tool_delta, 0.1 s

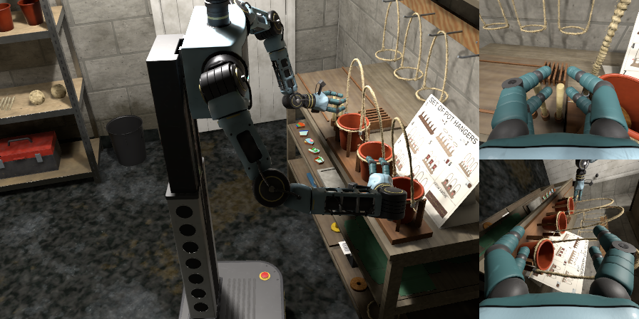R 325 919 1131, 0 38 92, 19 -91 38, 100, tips 19 -58 131, 19 58 131, -19 58 131, -19 -58 131. L 347 1020 1766, 92 26 31, 32 0 -95, 21, tips 18 19 131, 19 -19 131, -19 -19 131, -19 19 131. Base. Camera 1931, -4 59 81, 100 7 0

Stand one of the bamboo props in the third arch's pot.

R500500500500500500501t500500500i500500500m500499500r500501500 L500500500500500500501t500500500i500500500m500500500r500500500 B500500500
